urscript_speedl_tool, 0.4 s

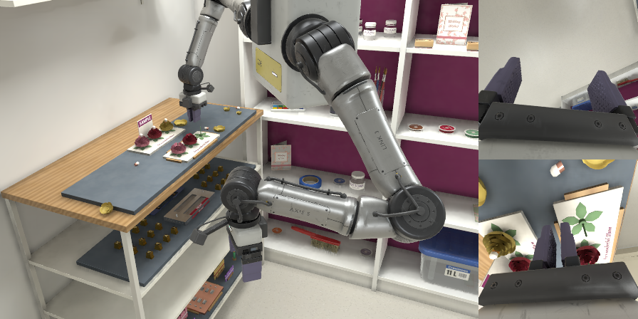R -201 652 1686, 0 100 0, 87 0 -49, 11. L -12 630 781, 0 100 0, -27 0 96, 94. Base. Camera 742, -2 45 89, 100 4 0

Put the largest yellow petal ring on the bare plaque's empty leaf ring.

speedl(in_tool([0.097, -0.166, 0.010, 0.01, -0.02, -0.69]), a=5) # right
rq_move(226) # right
speedl(in_tool([0.000, 0.000, 0.000, 0.00, 0.00, 0.00]), a=5) # left
rq_move(0) # left
set_base([0.000, 0.000, 0.000])
